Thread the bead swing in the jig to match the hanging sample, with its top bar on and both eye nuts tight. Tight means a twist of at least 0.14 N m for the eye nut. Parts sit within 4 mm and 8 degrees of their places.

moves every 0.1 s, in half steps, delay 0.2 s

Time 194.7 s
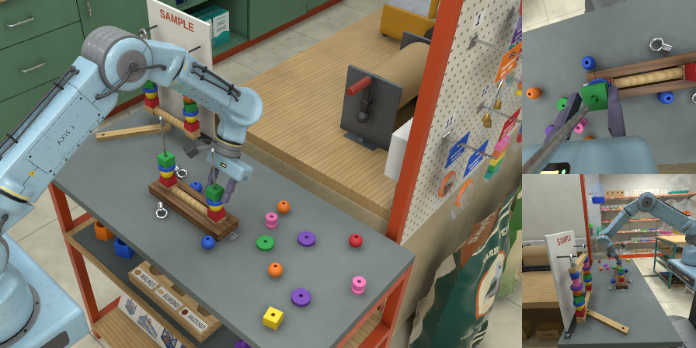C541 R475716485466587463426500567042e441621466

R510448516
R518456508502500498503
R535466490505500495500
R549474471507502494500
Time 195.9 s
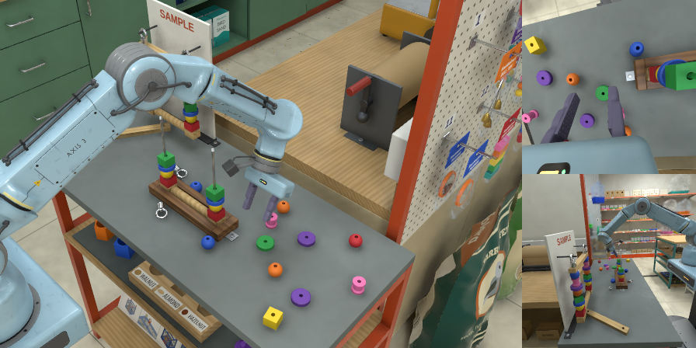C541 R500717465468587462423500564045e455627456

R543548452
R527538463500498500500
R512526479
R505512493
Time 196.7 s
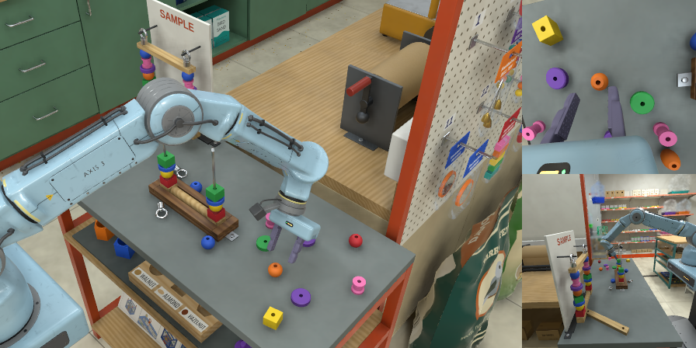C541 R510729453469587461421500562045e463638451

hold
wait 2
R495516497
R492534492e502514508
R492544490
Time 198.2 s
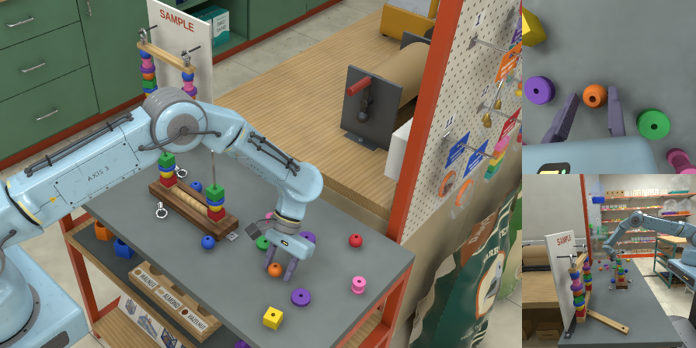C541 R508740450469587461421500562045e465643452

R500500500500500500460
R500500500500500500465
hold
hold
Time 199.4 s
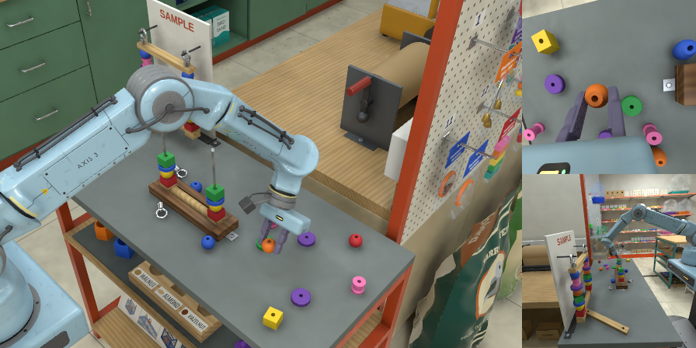C541 R504721456469587461422500563030e457629453

R467414544
R467414544500502502500
R465414547500504502500
R464416549498504500500
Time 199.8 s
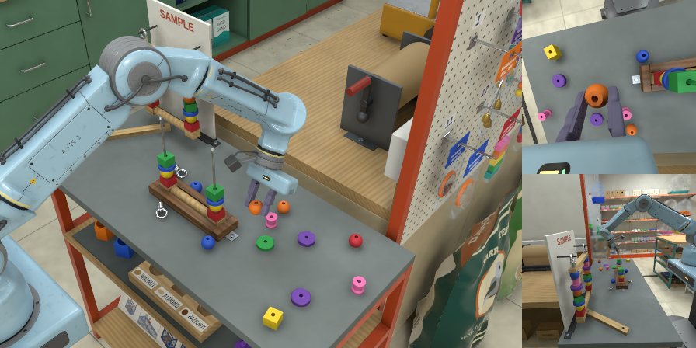C541 R496702466468587462423500564030e448617454

R460420552498504500500
R460424552
R460434550500502502500
R465454547
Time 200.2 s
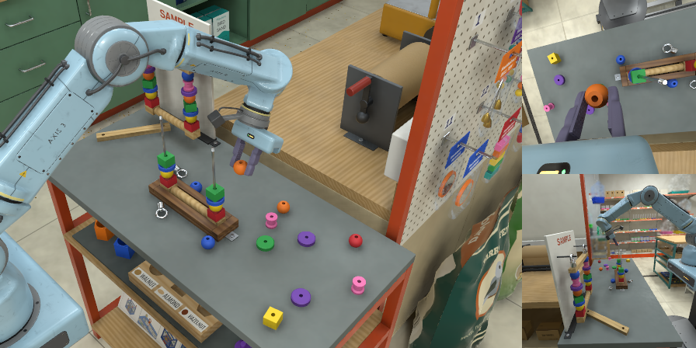C541 R487682478467587462425500566030e440610456

R471476537500502500500
R483492524
R490500512
hold
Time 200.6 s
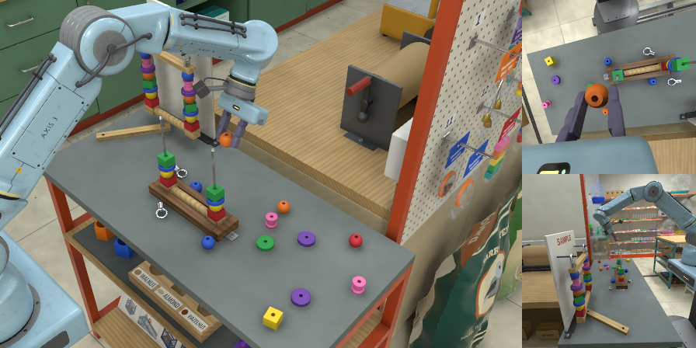C541 R482677485467587463426500567030e436608458

hold
R500500500
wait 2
R484502502
R469506501
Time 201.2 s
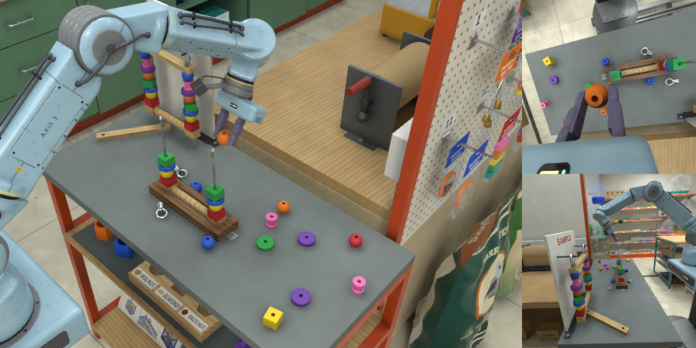C541 R482678485466587463426500567030e436608458

R467506501
R476508501
R486510503
R496512501
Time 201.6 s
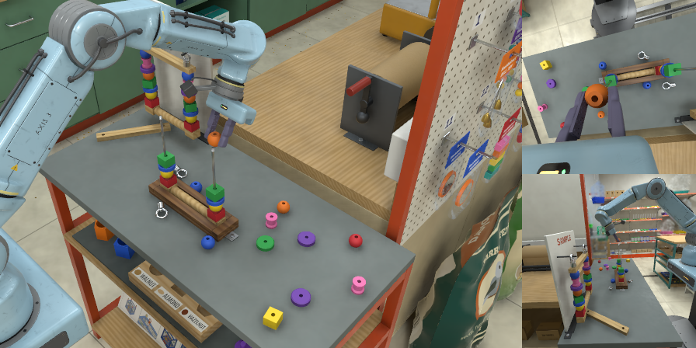C541 R476679485466587463426500567030e432605458

R500514500
R500514500
hold
hold
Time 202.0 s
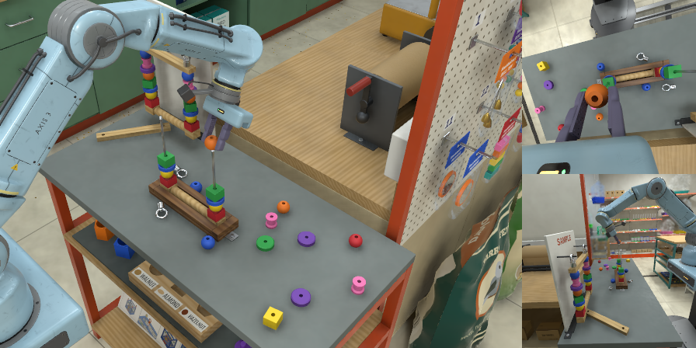C541 R475682485466587463426500567030e432606459

hold
R500526500
R500556500
R502582500
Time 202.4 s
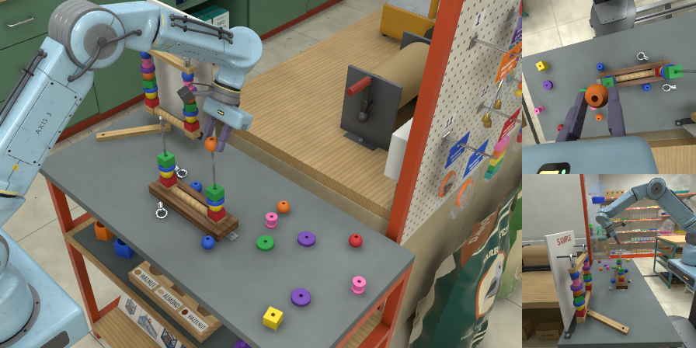C541 R475684485467587463426500567030e433607459

R500594500
R500588500
R500572500
R500548500
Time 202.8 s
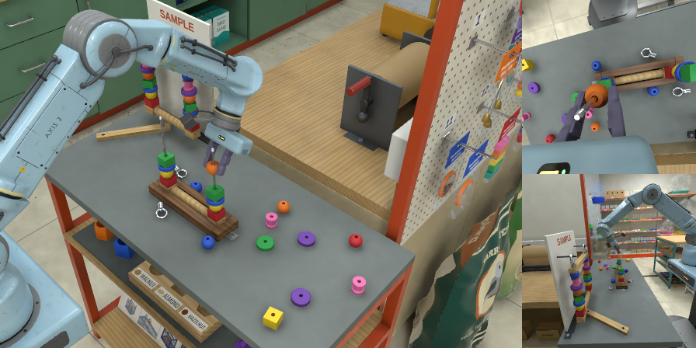C541 R475703485466586463426500567030e437614464

R500526500500500500514
R500510500
hold
hold
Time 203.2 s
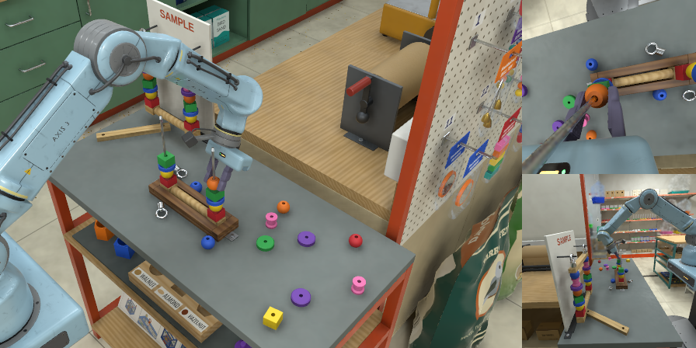C541 R475710485466586463426500567038e439618465

hold
hold
R502478510
R506454517500498500500
R510444518500488500500
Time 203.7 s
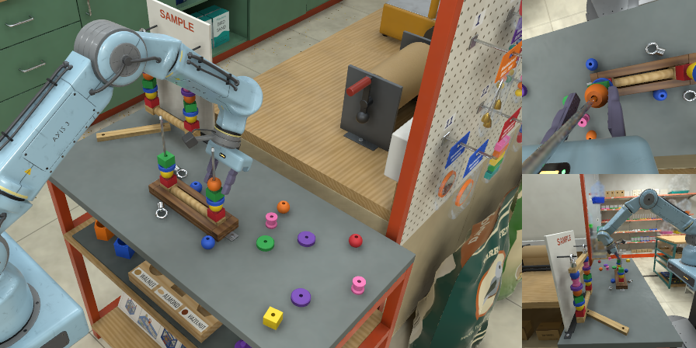C541 R475708486466586463426500567044e438617465

R518446515500478500500
R528460514500472500500
R538476512500468500500
R548502512500466500500
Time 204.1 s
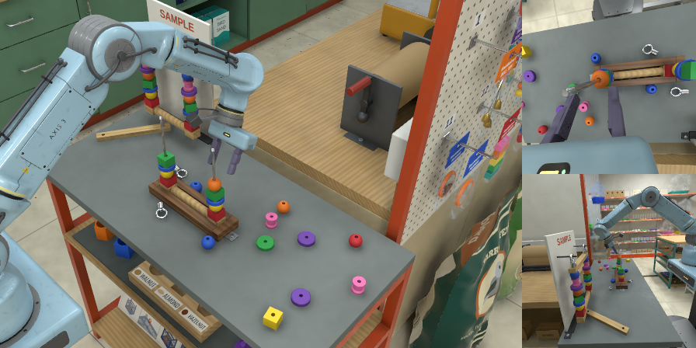C541 R479697490472587459417500556044e437616465

R554520515500464500500
R554534515498462500500
R552538513498462500500
R548538512500462500500
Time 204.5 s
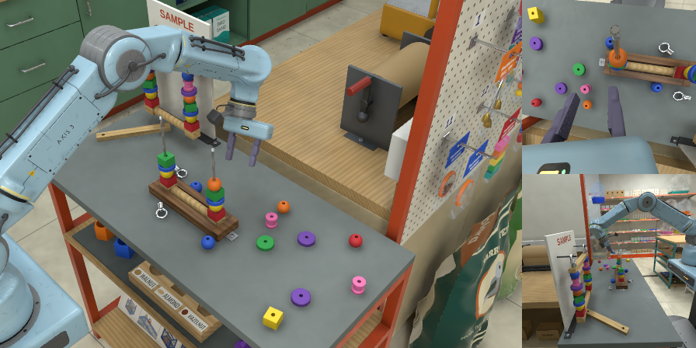C541 R490700493484586452405500531044e441624468

R548540512502462500500
R544540513502462500500
R541542509502462500500
R539544510504462499500
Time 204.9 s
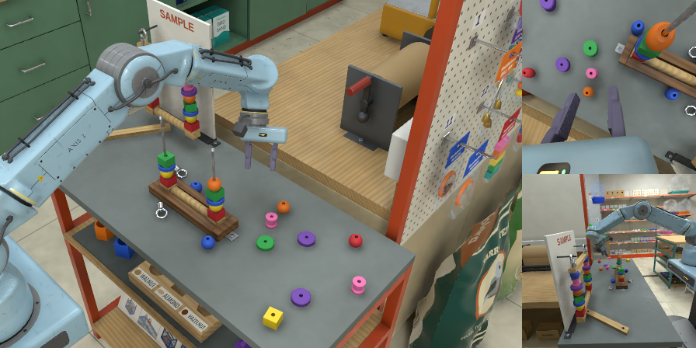C541 R500709495498586450400499503044e445633471

R539546510504462499500
R535552509502462500500
R528556508500464498500
R521554503500468498500
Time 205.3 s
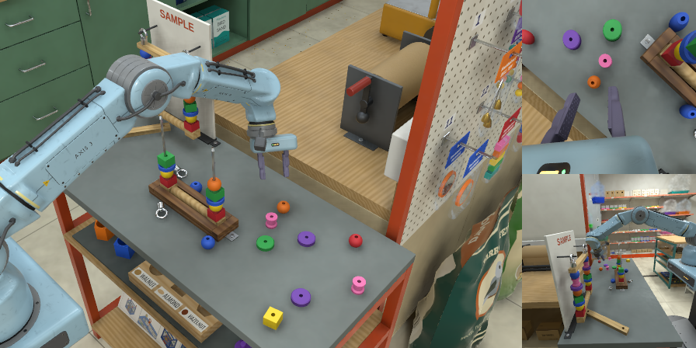C541 R509719497512587453403499474044e448640472

R516544498500474498500
R511530495500484498500
R505516497
R500506500500500500500
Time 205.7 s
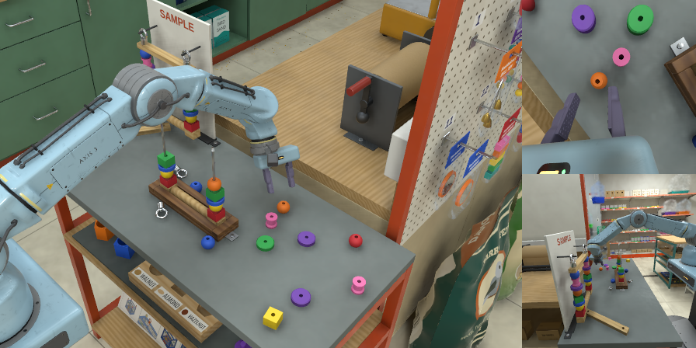C541 R512728498522587455410500456044e449643472

R500500500
hold
hold
hold
R503518493
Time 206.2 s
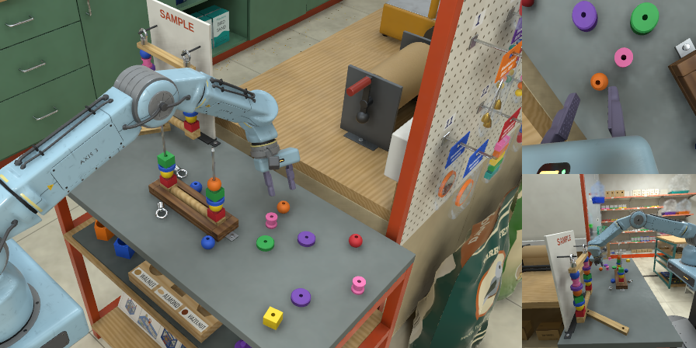C541 R513729497522587455410500456044e449644472

R504534489
R505544487
R508542488
R508534490
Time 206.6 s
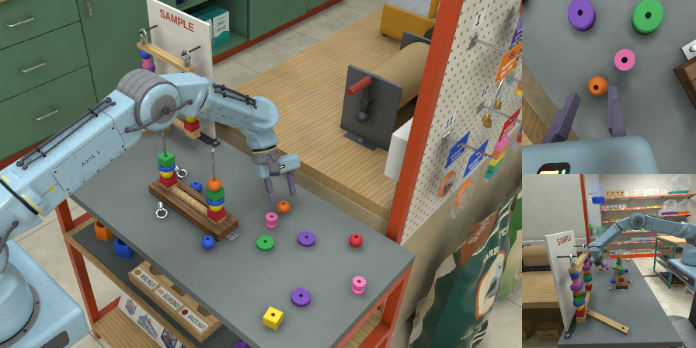C541 R513735496522587455410500456044e451647472

R507520496
hold
R500502500
hold
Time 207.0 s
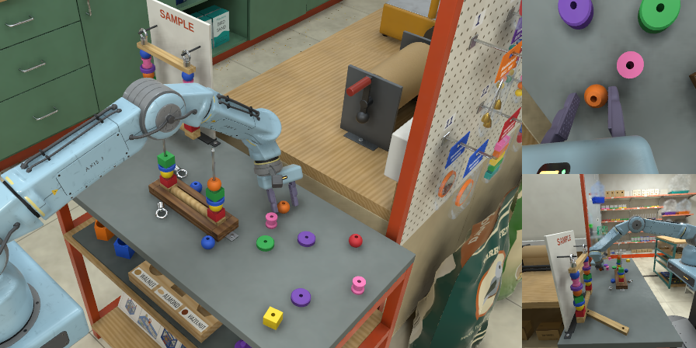C541 R515740494522587455410500457044e452651472

hold
R500500500500500500460
R500500500500500500460
R500500500500500500460
R500500500500500500467
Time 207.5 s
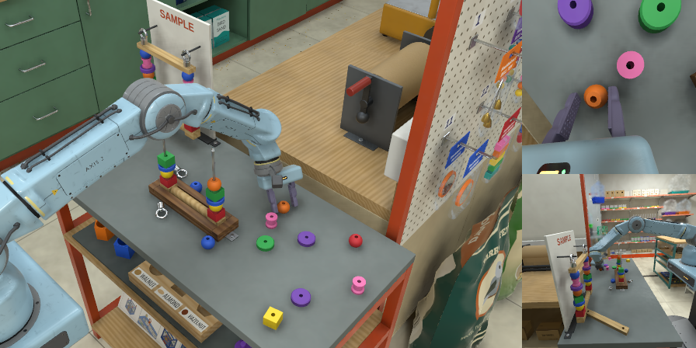C541 R515740494522587455410500456033e452651472

hold
hold
R500496500
R498474500
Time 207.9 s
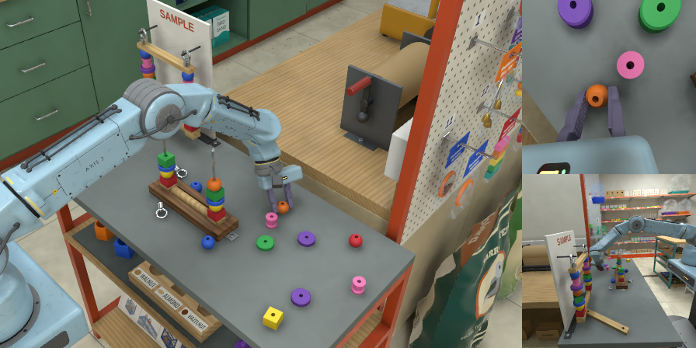C541 R515740494522587455410500456030e452651472

R492448502500498500500
R479422507500494500500
R464410512500490500500
R448410516500488500500
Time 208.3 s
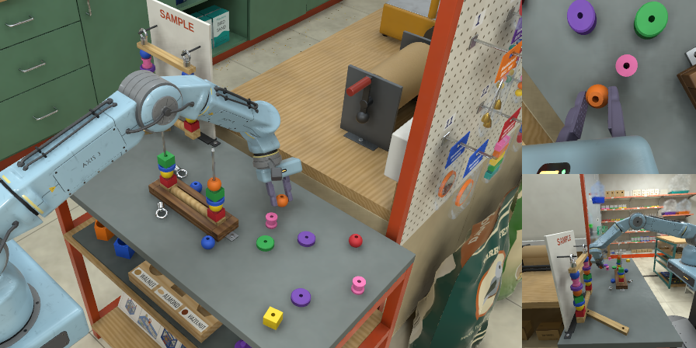C541 R513730495523587456411500455030e449642471

R437414520498488500500
R431422521498488500500
R427426522500488500500
R425426523500488500500
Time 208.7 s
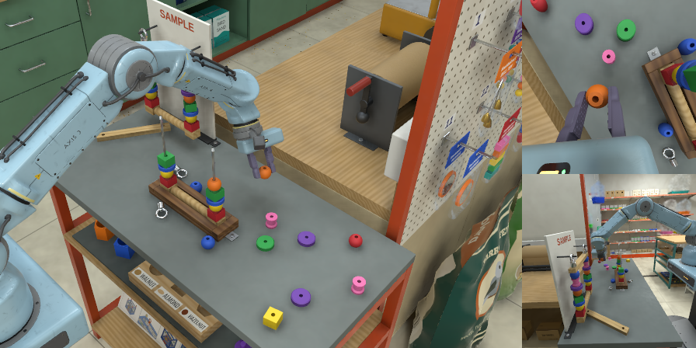C541 R498709499527587458416500445030e438623470

R423428523498488500500
R421430524498488500500
R419430524500488500500
R420430526500488502500
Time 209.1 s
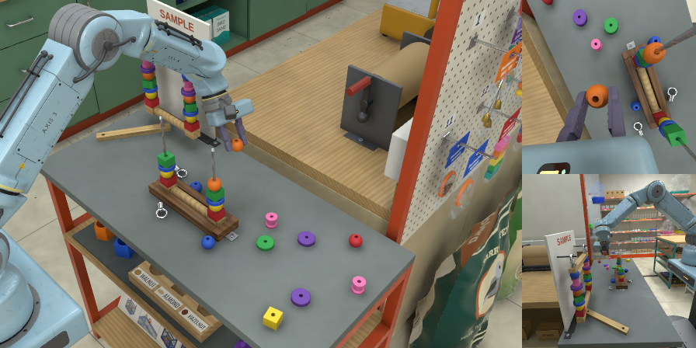C541 R483695504531586460421500439030e425609468

R422434526500488502500
R421438524500488500500
R417444525500490500500
R421462524498490500500
